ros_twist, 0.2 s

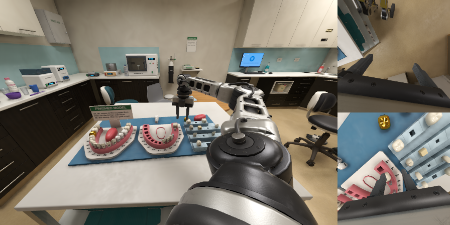R 319 -596 957, -5 9 -99, -97 -23 3, 43. L 377 298 1240, 0 0 -100, 0 100 0, 110. Base. Head -58 28. Camera 88 -77 1287, 47 -75 -47, -85 -53 0

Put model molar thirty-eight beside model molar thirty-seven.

right_twist: {linear: {x: -0.154, y: -0.202, z: 0.002}, angular: {x: -0.21, y: 0.05, z: -1.76}}
right_gripper: {position: 0.043}
left_twist: {linear: {x: 0.000, y: 0.000, z: 0.000}, angular: {x: 0.00, y: 0.00, z: 0.00}}
left_gripper: {position: 0.110}
cmd_vel: {linear: {x: 0.000, y: 0.000}, angular: {z: 0.00}}
head: {pan: 0.00, tilt: 0.00}
